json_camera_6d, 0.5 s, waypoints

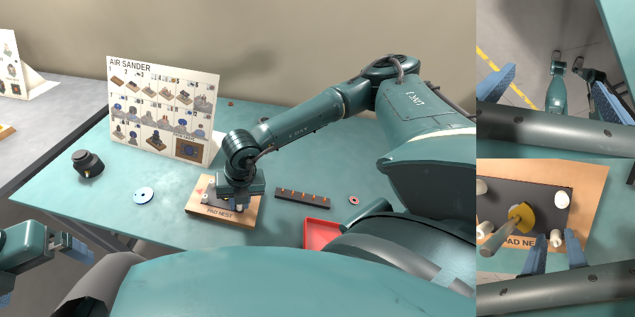R 3 123 526, -1 67 74, 100 -6 7, 26. L -318 197 325, 0 67 74, 87 -37 34, 110. Base. Head -30 48. Camera 526, 0 -67 -74
{"right": {"position": [0.003, 0.123, 0.526], "rotation": [-0.094, -0.737, 0.670, 0.996, -0.064, 0.069], "gripper": 0.026}, "left": {"position": [-0.318, 0.197, 0.325], "rotation": [-0.501, -0.638, 0.584, 0.865, -0.372, 0.336], "gripper": 0.110}, "base": [0.000, 0.000, 0.000], "head": [-0.524, 0.838]}

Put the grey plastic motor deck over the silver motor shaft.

{"right": {"position": [0.003, 0.092, 0.494], "rotation": [-0.094, -0.737, 0.670, 0.996, -0.064, 0.069], "gripper": 0.026}, "left": {"position": [-0.318, 0.197, 0.325], "rotation": [-0.501, -0.638, 0.584, 0.865, -0.372, 0.336], "gripper": 0.110}, "base": [0.000, 0.000, 0.000], "head": [-0.523, 0.838]}
